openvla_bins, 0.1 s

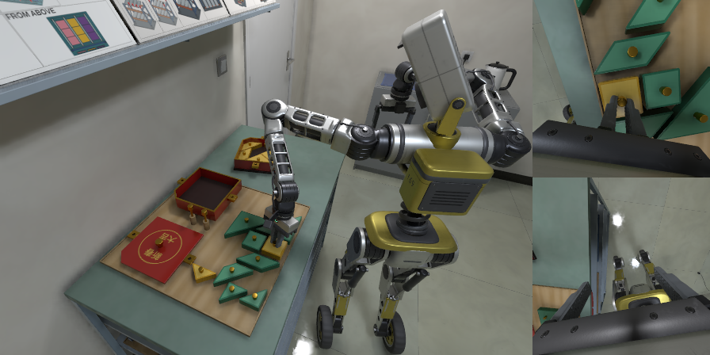R 479 -196 1085, -2 78 62, 100 5 -4, 110. L 34 218 949, -14 84 53, -68 -47 57, 15. Base. Camera 1664, 2 -78 -62

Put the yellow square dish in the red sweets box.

128 128 128 128 128 128 255 128 119 122 128 128 128 0 128 128 128
